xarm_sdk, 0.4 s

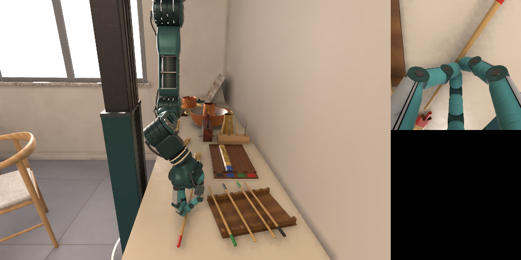R 125 -369 34, 0 -3 -100, -98 21 0, 2, tips 0 -2 150, 11 6 155, -11 7 155. Base. Camera 107 -855 460, 8 93 -35, 100 -8 1
arm.set_servo_cartesian([125.4, -368.9, 34.2, -179.9, -1.5, -102.2])
arm.set_gripper_position(12)
arm.move_thumb(0.0, -2.1, 149.9)
arm.move_index(11.2, 6.5, 154.9)
arm.move_middle(-11.3, 6.5, 154.8)
base.move(0.0, 0.0, 0.0)

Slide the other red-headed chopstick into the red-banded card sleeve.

arm.set_servo_cartesian([124.0, -365.7, 30.5, -180.1, -1.4, -102.3])
arm.set_gripper_position(1)
arm.move_thumb(0.0, 11.6, 141.6)
arm.move_index(0.7, 0.7, 149.5)
arm.move_middle(-1.5, 0.4, 149.7)
base.move(-0.1, 0.0, 0.0)
